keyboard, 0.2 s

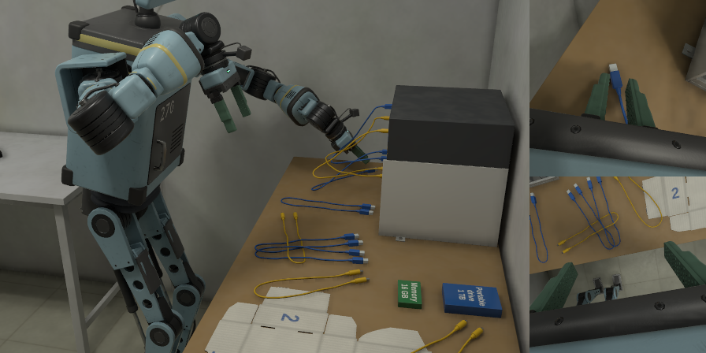R -66 417 1331, 38 92 -9, -24 0 -97, 110. L 316 732 1885, 71 71 3, 4 0 -100, 22. Base. Camera 1632, -1 39 92, 100 2 0

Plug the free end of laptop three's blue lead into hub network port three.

L> d4 f3 s1 q6
